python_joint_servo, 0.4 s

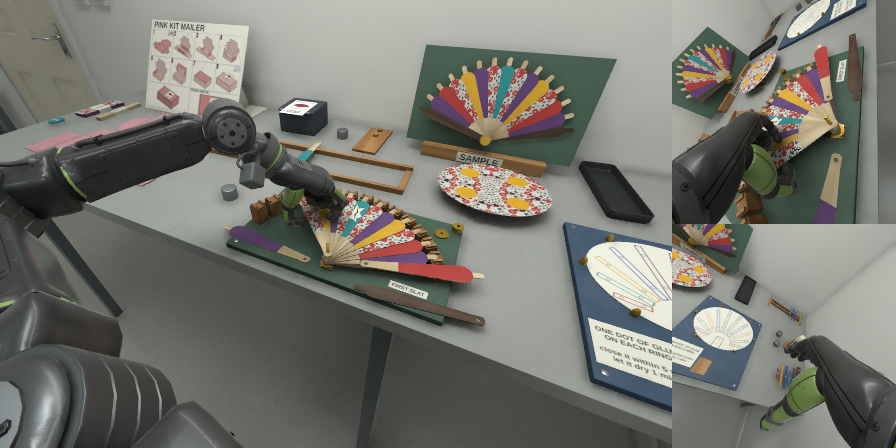R joints 143 63 -97 85 97 -98 22, 440 -385 1163, 0 0 -100, 100 0 0, 96, tips 15 -12 123, 21 106 124, 4 106 125, -13 107 122, -28 104 102. L joints 110 87 -100 116 102 -60 -10, 418 327 897, 4 -3 -100, -78 62 -5, 21, tips 17 -22 107, 17 -72 107, 7 -43 74, -10 -40 66, -21 -39 59. Torso joints 272. Base. Head 35 40. Camera 90 49 1251, 63 44 -64, 58 -82 0
right.servo_j([2.497, 1.094, -1.696, 1.482, 1.689, -1.707, 0.389])
right.gripper.move(0.096)
right.move_thumb(0.015, -0.012, 0.123)
right.move_index(0.021, 0.106, 0.124)
right.move_middle(0.004, 0.106, 0.125)
right.move_ring(-0.013, 0.107, 0.122)
right.move_little(-0.028, 0.104, 0.102)
left.servo_j([1.922, 1.511, -1.738, 2.027, 1.774, -1.041, -0.168])
left.gripper.move(0.021)
left.move_thumb(0.017, -0.022, 0.107)
left.move_index(0.017, -0.072, 0.107)
left.move_middle(0.007, -0.043, 0.074)
left.move_ring(-0.010, -0.040, 0.066)
left.move_little(-0.021, -0.039, 0.059)
torso.move(0.272)
base.move(0.000, 0.000, 0.000)
head.move(0.616, 0.693)

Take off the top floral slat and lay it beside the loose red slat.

left.gripper.move(0.014)
left.move_thumb(0.017, -0.027, 0.107)
left.move_index(0.017, -0.066, 0.107)
left.move_middle(0.007, -0.043, 0.073)
left.move_ring(-0.010, -0.041, 0.066)
